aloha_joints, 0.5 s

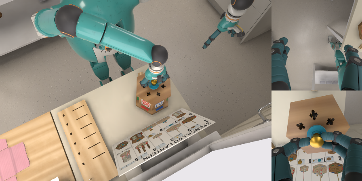R joints 146 18 -127 78 -25 62 149, 444 73 1056, 0 0 -100, 10 99 0, 21, tips 0 -21 129, 12 17 130, -12 16 131. L joints 92 96 -65 97 -73 101 -65, 416 433 1107, 0 0 -100, 0 -100 0, 126, tips 0 75 145, 12 -74 147, -12 -74 147. Torso joints 475. Base. Camera 733 -149 1885, -33 15 -93, 47 88 -3
[1.610, 1.678, -1.136, 1.697, -1.278, 1.765, -1.135, 1.00, 0.000, 0.075, 0.145, 0.012, -0.074, 0.147, -0.012, -0.074, 0.147, 2.547, 0.317, -2.213, 1.357, -0.440, 1.082, 2.595, 0.16, 0.000, -0.021, 0.129, 0.012, 0.017, 0.130, -0.012, 0.016, 0.131, 0.475, 0.000, 0.000, 0.000]

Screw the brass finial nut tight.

[1.609, 1.679, -1.136, 1.697, -1.278, 1.764, -1.135, 1.00, 0.000, 0.075, 0.145, 0.012, -0.074, 0.147, -0.012, -0.074, 0.147, 2.549, 0.317, -2.215, 1.359, -0.438, 1.077, 2.607, 0.22, 0.000, -0.025, 0.130, 0.012, 0.021, 0.130, -0.012, 0.020, 0.131, 0.475, 0.000, 0.000, 0.000]
